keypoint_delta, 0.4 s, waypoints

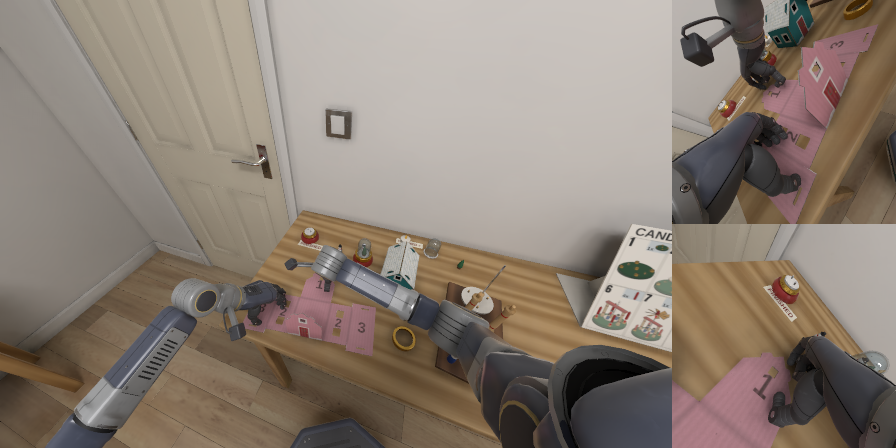R -28 639 429, 0 100 -7, 2 7 100, 29, tips 16 17 107, 16 77 107, 6 44 74, -10 40 66, -21 39 60. L -190 622 305, 0 100 0, -73 0 -69, 58, tips 15 -11 124, 21 -84 125, 4 -84 125, -12 -87 122, -27 -88 110. Base. Camera 1438, 0 67 74, 100 0 0

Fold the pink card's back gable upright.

R496503492501500496501501505t500500500i499500501m500500500r500500500l500500500 L499511499496499494502501501t500502501i500499500m500499500r500500500l500500499 B500500500
